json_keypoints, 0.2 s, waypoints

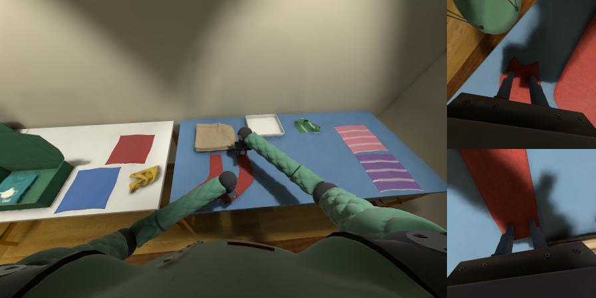R 743 -174 814, 0 0 -100, -2 100 -1, 32. L 451 -47 814, 0 0 -100, 82 58 0, 33. Base. Camera 136 -6 1669, 61 -4 -79, -6 -100 0
{"right": {"points": [742.2, -173.2, 934.3, 743.2, -200.0, 814.5, 742.2, -147.6, 814.2]}, "left": {"points": [450.2, -46.9, 934.3, 472.1, -31.6, 814.4, 429.2, -61.9, 814.2]}, "base": [0.0, 0.0, 0.000]}

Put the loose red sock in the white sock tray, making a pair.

{"right": {"points": [742.2, -172.9, 932.1, 743.0, -199.6, 812.3, 742.0, -147.3, 812.0]}, "left": {"points": [450.1, -47.3, 932.6, 471.9, -31.7, 812.7, 429.1, -62.4, 812.5]}, "base": [-0.1, 0.6, 0.001]}
